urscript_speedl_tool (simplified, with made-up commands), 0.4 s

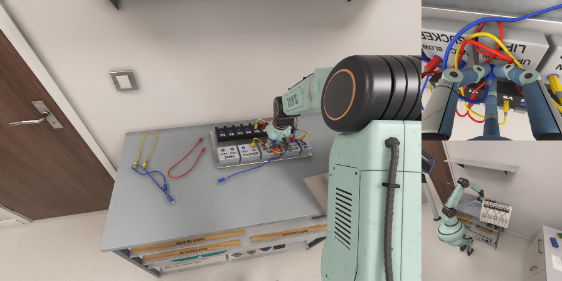R 278 600 544, 12 96 25, -95 4 30, 6, tips 0 -11 146, 7 7 145, -12 6 146. Base. Camera 1523, 0 73 68, 100 0 0

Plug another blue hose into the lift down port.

speedl(in_tool([-0.004, -0.001, -0.018, 0.00, 0.00, 0.00]), a=5)
rq_move(231)
set_thumb([0.000, -0.009, 0.004])
set_index([0.009, 0.003, 0.008])
set_middle([-0.007, 0.006, 0.009])
set_base([0.000, 0.000, 0.000])
